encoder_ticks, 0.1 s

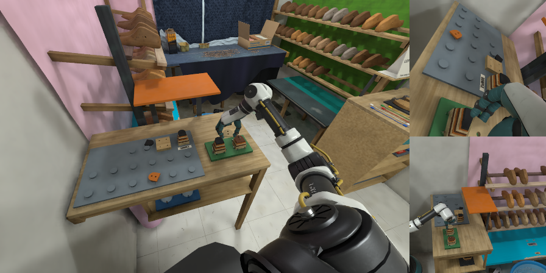R joints 25 51 91 82 -93 -50, 464 -417 123, 0 0 -100, 52 85 0, 38, tips 15 19 124, 24 73 125, 6 73 125, -11 43 56, -22 42 51. Torso joints 457. Base. Head -31 44. Camera 61 -49 624, 62 -38 -69, -52 -85 0
2333,2629,3087,2978,987,1484,38,15,19,124,24,73,125,6,73,125,-11,43,56,-22,42,51,457,0,0,2048,1690,2543

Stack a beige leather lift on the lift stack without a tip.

2385,2629,2991,2995,918,1358,23,15,27,123,23,68,125,7,69,124,-11,43,55,-22,42,51,457,0,0,2048,1690,2543
